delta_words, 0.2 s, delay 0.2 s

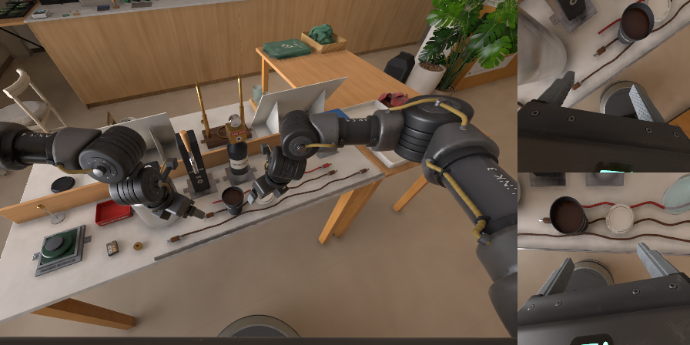R 22 561 393, -20 94 28, 81 0 59, 104. L -209 541 320, 15 94 31, 91 0 -42, 91. Base. Head 0 50. Camera 734, 0 77 64, 100 0 0

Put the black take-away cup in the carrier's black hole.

R left 96 down 22 away 31 tipaway 1 ccw 5 tipleft 1 open 1 L left 1 tipaway 0 B500500500 E501500
